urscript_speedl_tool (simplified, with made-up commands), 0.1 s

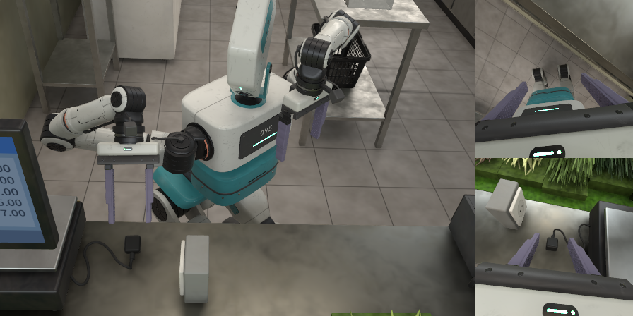R -185 815 713, 6 78 -63, -100 0 -9, 68. L 206 770 945, 0 100 0, -71 0 -70, 128. Camera 920, 4 66 75, 100 -6 0

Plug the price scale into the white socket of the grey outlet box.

right: speedl(in_tool([-0.039, -0.001, 0.047, 0.00, 0.00, 0.00]), a=5)
right: rq_move(119)
left: speedl(in_tool([0.001, 0.000, 0.060, 0.00, 0.00, 0.00]), a=5)
left: rq_move(0)
